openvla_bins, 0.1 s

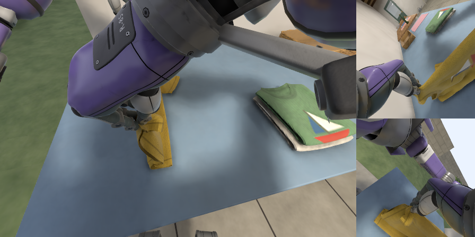R -62 2 196, -7 35 93, -98 17 -14, 0, tips 15 39 125, 22 50 126, 4 50 126, -13 47 122. L -144 -281 416, -7 37 93, -97 18 -14, 0, tips 13 -40 125, 23 -50 126, 6 -49 126, -13 -47 121. Base. Head 0 52. Camera 325, 0 -62 -79

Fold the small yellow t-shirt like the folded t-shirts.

130 129 130 126 127 129 1 128 128 128 128 128 128 128 128 128 128 128 128 130 130 131 128 128 128 0 128 128 128 128 128 128 128 128 128 128 128 128 128 128 128 128 128
